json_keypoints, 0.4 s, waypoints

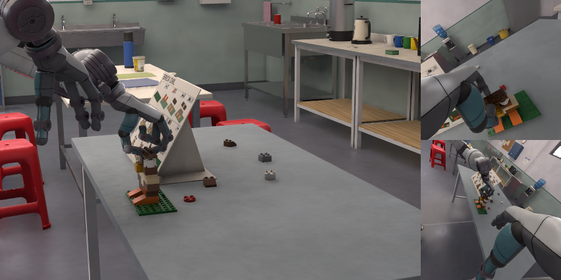R 384 -539 295, 1 0 -100, 66 75 0, 119, tips 21 -14 152, 30 130 154, 6 130 155. L 610 -113 124, -1 -7 -100, -100 -7 1, 13, tips 25 -35 133, 26 -81 134, 9 -56 79. Base. Camera 298 -1832 554, 26 94 -22, 96 -27 -2
{"right": {"points": [383.1, -538.6, 414.7, 337.8, -590.7, 294.4, 430.1, -486.7, 295.0], "thumb": [21.3, -13.6, 151.9], "index": [29.9, 129.6, 153.6], "middle": [5.8, 130.3, 154.5]}, "left": {"points": [610.6, -104.6, 243.5, 593.1, -114.0, 124.0, 626.2, -111.8, 123.6], "thumb": [24.8, -35.0, 132.7], "index": [25.8, -81.3, 134.5], "middle": [8.7, -55.6, 78.7]}, "base": [0.0, 0.0, 0.000]}

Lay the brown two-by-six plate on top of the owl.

{"right": {"points": [384.8, -539.2, 414.7, 339.5, -591.2, 294.4, 431.8, -487.3, 294.9], "thumb": [21.2, -13.5, 151.9], "index": [30.0, 129.5, 153.6], "middle": [5.7, 130.2, 154.5]}, "left": {"points": [611.4, -105.1, 248.2, 599.6, -113.4, 128.6, 619.6, -112.2, 128.3], "thumb": [26.6, -55.0, 124.9], "index": [28.9, -62.8, 126.2], "middle": [8.7, -55.7, 78.6]}, "base": [0.1, 0.0, 0.000]}
